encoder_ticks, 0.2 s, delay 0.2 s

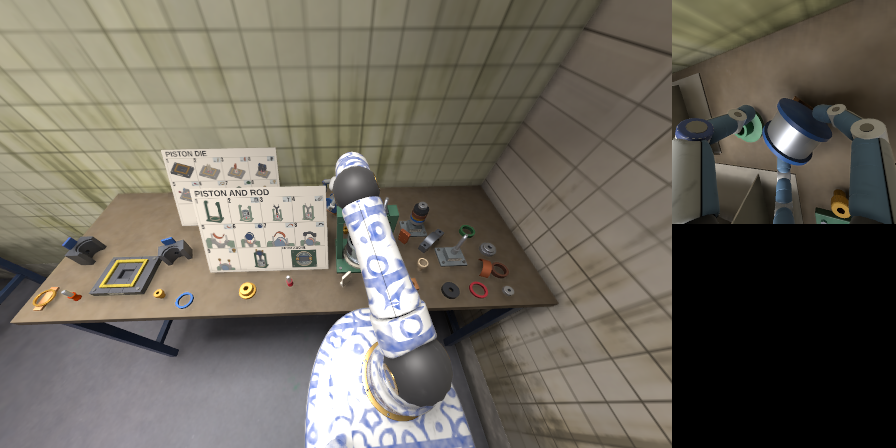R joints -17 59 -27 69 -124 -48 -75, 718 102 68, 30 30 -91, -64 -64 -42, 74, tips 0 -45 146, 39 22 147, -39 22 147. Torso joints 573. Base. Camera 16 145 752, 63 -5 -77, -8 -100 0
1853,2717,1744,2838,635,1504,1192,74,0,-45,146,39,22,147,-39,22,147,573,0,0,2048

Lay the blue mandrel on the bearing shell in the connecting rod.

1856,2739,1752,2826,645,1517,1187,74,0,-46,146,39,23,147,-39,23,147,573,0,0,2048
